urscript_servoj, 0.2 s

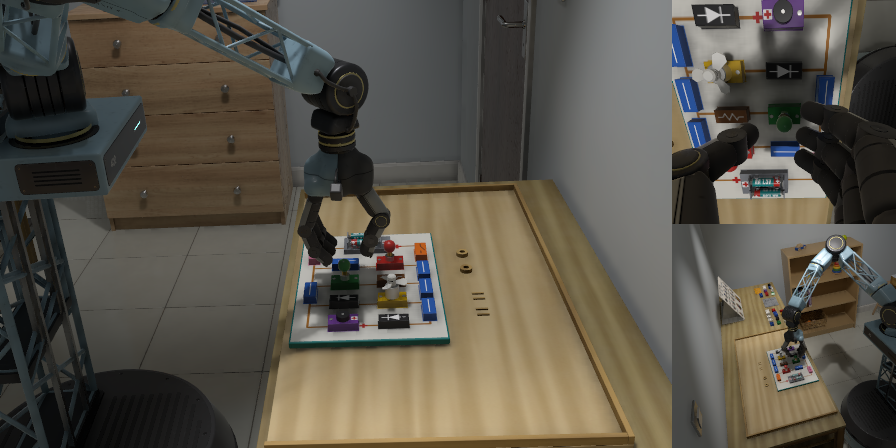R joints 71 57 66 119 -68 56 -139, 581 -207 104, 0 0 -100, -99 12 0, 40, tips 0 -40 176, 30 26 178, 0 24 178, -30 24 178. Torso joints 488. Base. Camera 578 -1379 708, -1 90 -43, 100 -2 -6
servoj([1.2426, 0.9885, 1.1534, 2.0838, -1.1832, 0.9688, -2.4300])
rq_move(188)
set_thumb([0.000, -0.040, 0.176])
set_index([0.030, 0.026, 0.178])
set_middle([0.000, 0.024, 0.178])
set_ring([-0.030, 0.024, 0.178])
set_torso([0.488])
set_base([0.000, 0.000, 0.0000])

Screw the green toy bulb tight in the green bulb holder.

servoj([1.2481, 1.0138, 1.1635, 2.0836, -1.2093, 0.9839, -2.5236])
rq_move(210)
set_thumb([0.000, -0.028, 0.176])
set_index([0.030, 0.022, 0.178])
set_middle([0.000, 0.020, 0.178])
set_ring([-0.030, 0.021, 0.178])
set_base([0.000, 0.000, -0.0002])
